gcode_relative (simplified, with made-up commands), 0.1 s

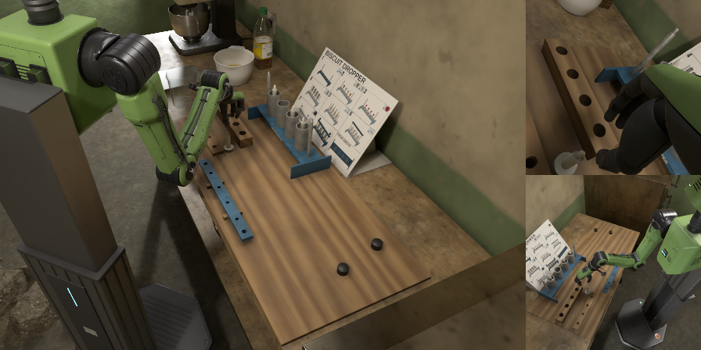R 506 -176 145, 1 0 -100, 100 -7 1, 34, tips 15 22 124, 24 71 125, 6 71 125, -10 40 66. Base. Camera -584 -730 969, 69 28 -66, 37 -93 0

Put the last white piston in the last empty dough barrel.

G91 G1 X-3.0 Y1.6 Z-1.6 A0.0 B0.0 C0.4 S34.1
